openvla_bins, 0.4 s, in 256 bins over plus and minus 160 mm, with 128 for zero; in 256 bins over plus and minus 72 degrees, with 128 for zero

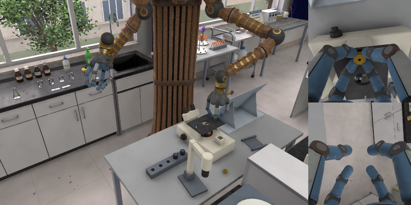R -319 -94 1324, -17 96 -21, -98 -16 9, 50, tips 0 -35 179, 35 0 179, 0 35 179, -35 0 179. L 401 86 1555, 2 86 52, 95 14 -27, 19, tips 0 19 178, 19 -1 178, -1 -19 179, -19 0 178. Base. Camera 1073, -2 -85 -52

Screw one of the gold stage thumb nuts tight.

128 128 128 128 128 128 65 128 128 128 128 128 128 128 128 128 128 128 128 128 128 128 129 194 168 6 128 128 128 128 129 128 128 129 127 128 128 128 128 128 128
